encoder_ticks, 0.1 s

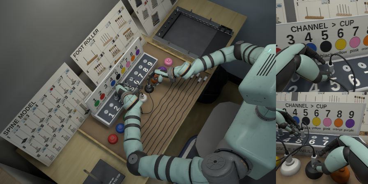R joints 32 40 -51 102 16 -44 116, 517 -77 63, 23 67 -71, 97 -24 9, 12, tips 14 23 104, 13 57 105, 6 37 56. L joints 60 33 -69 77 28 -37 119, 617 19 88, 19 -64 -75, -98 -19 -8, 13, tips 13 -21 104, 13 -57 105, 5 -37 62. Torso joints 277. Base. Camera 161 461 1273, 29 -34 -90, -83 -56 -5
2416,2505,1465,3207,2229,1543,3368,12,14,23,104,13,57,105,6,37,56,2731,2426,1260,2928,2361,1628,3406,13,13,-21,104,13,-57,105,5,-37,62,277,0,0,2048

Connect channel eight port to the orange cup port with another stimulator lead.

2457,2550,1439,3262,2305,1445,3369,13,14,21,104,13,57,105,6,37,60,2780,2477,1220,2998,2441,1549,3403,12,13,-21,104,13,-57,105,5,-37,61,278,0,0,2048
